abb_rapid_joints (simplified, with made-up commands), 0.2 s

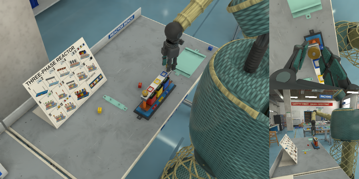R joints 119 49 52 140 -90 -66 -160, 475 -166 182, 0 0 -100, -90 43 0, 40. Torso joints 706. Base. Camera -100 744 1253, 43 -47 -77, -74 -68 0
MoveAbsJ [118.8,49.5,51.7,140.1,-89.7,-66.4,-160.2], v10, fine, tool0;
g_MoveTo 40.0;
Set_torso [706.0];
Set_base [0.0,0.0,0.0];

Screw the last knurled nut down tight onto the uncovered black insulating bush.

MoveAbsJ [118.8,49.6,51.6,140.1,-89.8,-66.4,-160.2], v10, fine, tool0;
g_MoveTo 16.0;
